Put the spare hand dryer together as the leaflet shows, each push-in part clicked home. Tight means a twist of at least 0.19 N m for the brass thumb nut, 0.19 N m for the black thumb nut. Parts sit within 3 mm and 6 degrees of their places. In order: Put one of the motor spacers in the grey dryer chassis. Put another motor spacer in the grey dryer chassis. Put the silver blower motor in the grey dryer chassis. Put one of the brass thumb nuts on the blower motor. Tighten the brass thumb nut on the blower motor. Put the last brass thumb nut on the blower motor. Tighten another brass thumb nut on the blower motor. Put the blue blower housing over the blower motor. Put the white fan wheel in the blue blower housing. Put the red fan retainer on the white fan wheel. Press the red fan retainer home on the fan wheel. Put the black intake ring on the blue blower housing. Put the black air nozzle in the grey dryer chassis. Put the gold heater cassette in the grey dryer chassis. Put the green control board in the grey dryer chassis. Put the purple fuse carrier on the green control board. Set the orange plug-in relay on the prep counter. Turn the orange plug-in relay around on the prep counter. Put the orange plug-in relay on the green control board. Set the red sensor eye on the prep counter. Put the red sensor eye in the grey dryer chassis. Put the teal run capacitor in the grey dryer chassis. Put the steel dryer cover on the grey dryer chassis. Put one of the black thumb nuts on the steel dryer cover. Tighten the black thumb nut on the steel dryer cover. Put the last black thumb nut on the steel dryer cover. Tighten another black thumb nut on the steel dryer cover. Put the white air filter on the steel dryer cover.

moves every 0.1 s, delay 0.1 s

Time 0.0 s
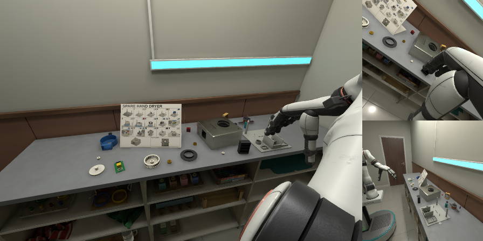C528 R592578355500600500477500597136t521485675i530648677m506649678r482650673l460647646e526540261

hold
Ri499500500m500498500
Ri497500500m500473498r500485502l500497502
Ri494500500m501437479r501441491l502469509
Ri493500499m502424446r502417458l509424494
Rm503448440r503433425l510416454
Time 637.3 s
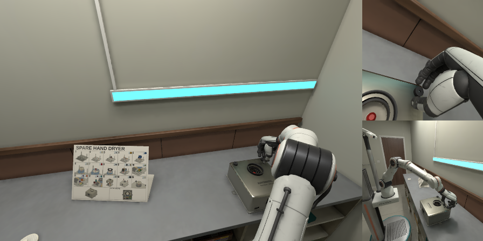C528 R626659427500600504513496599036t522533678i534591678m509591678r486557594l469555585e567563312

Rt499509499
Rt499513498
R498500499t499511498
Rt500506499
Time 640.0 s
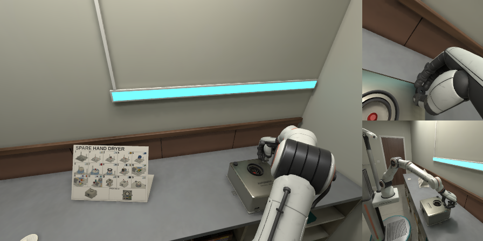C528 R625659426500600503513497599013t522547676i534579677m509585677r486557590l470556581e567563312

Rr500500496l501501497
Rr500501496l500501497
Rt504541482r500501496l500501497
R500498500500504500500
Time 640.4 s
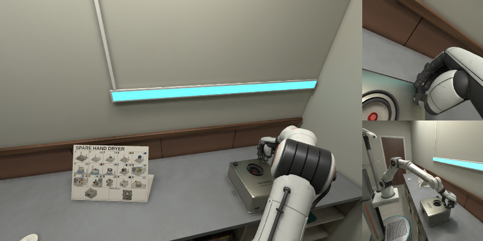C528 R625659426500600503513497599012t522548676i535578677m508585677r486557585l470558577e567563312

R500498500500510500500r499501497l500501497
R499498500500514499500
R499498500500516499500r499502498l500501498
R500498500501516499500
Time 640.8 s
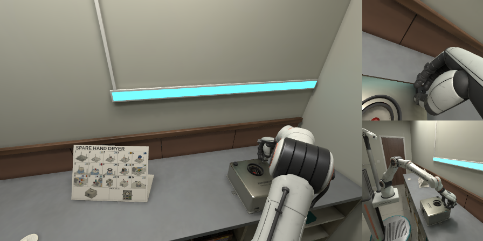C528 R625659426500600503528497596012t519548676i534577677m508586677r486559581l469559573e564561312

R500498500501514499500t507541482m499479490r500502498
R500498500500509499500
hold
hold
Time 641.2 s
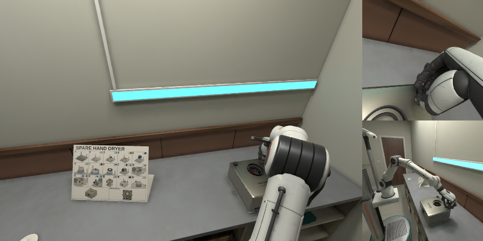C528 R625659426501600503544496590011t517548675i534576677m507586677r486560580l469559572e562560311

R501498499500501500500t510541483m501478490
R501498499500507500500
R500498499500512500500
R499498499500515499500
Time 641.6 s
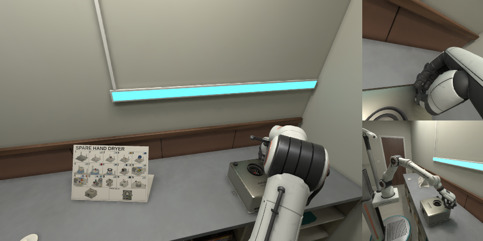C528 R625659426501600503550497587012t518548676i535577677m509586678r486561579l469559572e560559312

R499498499500516499500
R499498499500515500500t511541482
R499498499500513500500
Rm498476488
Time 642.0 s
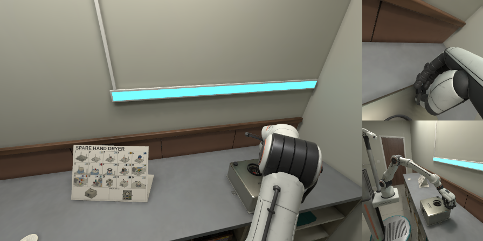C528 R625659426502600503566497575012t518548676i535577677m510587678r486561579l469559572e558559312

R499498499500503500500
R499498499500501500500
Rt513541482
hold
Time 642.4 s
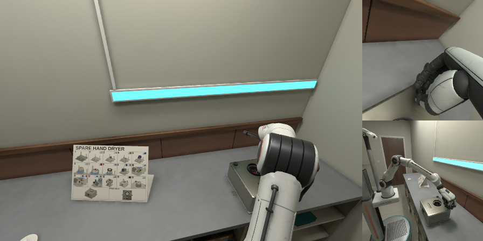C528 R625659427502600503571496571012t518548676i535576677m510587678r486561579l469559572e557559313

hold
R499498498
R499497498
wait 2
R499498499500507500500t514541482
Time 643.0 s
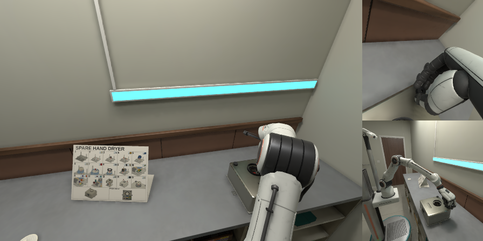C528 R625659426502600503571496571012t519548676i535577677m510587678r486561579l469559572e557559313

R498498499500513500500
R498498499500516500500
R499498498499517500500t507538483i495483492m498475487
R499498496499516500500t493524488i496484493m498476489
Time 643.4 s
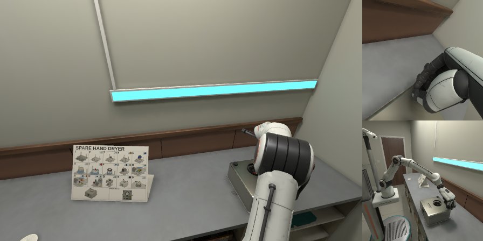C528 R625659427503600503581496559000t535565671i534574676m510586678r486561579l469559572e556560314

R496499496499513500500t491519491i495478491
R496499495499507499500
Rt492520491
R497500495499501500500i494475490m498476489
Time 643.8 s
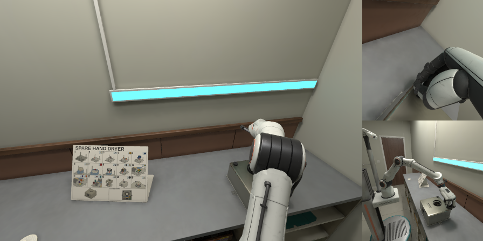C528 R626659427504600502590496544000t535570669i535581679m510585678r486561579l469559572e555562317

hold
Rt495519491i493475490
Rt492509496i494483493m497483492r500499502l501499502
Rt489489504i496497497m497496496r500498505l501498505
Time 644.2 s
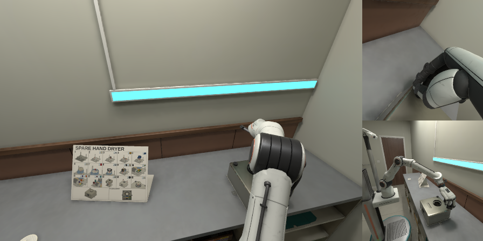C528 R626658427504600502590496544000t536569670i536581679m511585679r486561580l469559572e555562317

Rt486475507i500508499m498505499r500497511l502496508
Rt486473507i500509499m499506499r500498507l501498509
Rt486473507i500507500l500499506
Rt491484502i499503500m500502499r500500503
